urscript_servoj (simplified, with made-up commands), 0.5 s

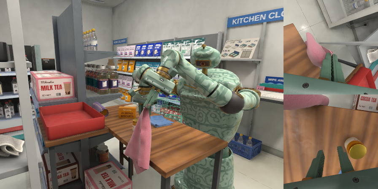R joints 128 13 -92 70 -116 119 4, 630 -57 100, 0 0 -100, 22 -97 0, 30. L joints 114 9 -53 70 94 -125 -43, 737 66 207, 58 -7 -81, 57 -68 47, 2. Torso joints 108. Base. Camera 1176 509 374, -67 -72 -20, -74 68 2
right: servoj([2.2416, 0.2227, -1.6128, 1.2208, -2.0271, 2.0832, 0.0720])
right: rq_move(185)
left: servoj([1.9960, 0.1513, -0.9220, 1.2210, 1.6324, -2.1776, -0.7592])
left: rq_move(250)
set_torso([0.108])
set_base([0.000, 0.000, 0.0000])

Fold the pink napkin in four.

right: rq_move(184)
left: servoj([2.0357, 0.2461, -1.0208, 1.3840, 2.0087, -2.3759, -0.4230])
left: rq_move(252)
set_base([0.000, 0.000, -0.0004])
